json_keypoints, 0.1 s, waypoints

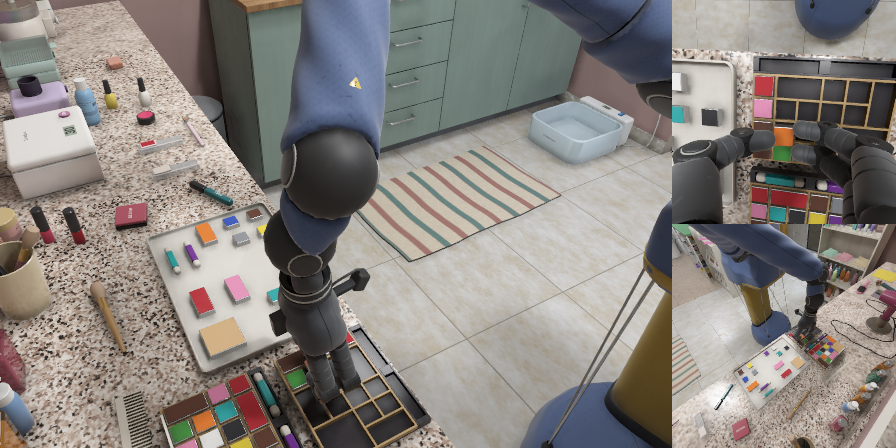R 671 -412 32, -11 -7 -99, 24 97 -9, 19, tips 0 -22 159, 15 19 160, -15 19 160. Base. Camera 966 -56 667, -53 -56 -64, -73 69 0
{"arm": {"points": [684.6, -403.5, 151.2, 666.3, -430.2, 34.0, 675.6, -393.0, 30.4], "thumb": [0.0, -21.6, 158.8], "index": [15.2, 19.4, 160.2], "middle": [-15.2, 19.4, 160.1]}, "base": [0.0, 0.0, 0.000]}

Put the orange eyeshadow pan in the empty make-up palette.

{"arm": {"points": [684.0, -404.3, 144.5, 667.7, -423.6, 26.6, 673.4, -400.7, 24.5], "thumb": [0.0, -15.4, 155.3], "index": [15.2, 14.3, 158.0], "middle": [-15.2, 14.3, 157.9]}, "base": [0.0, 0.0, 0.001]}
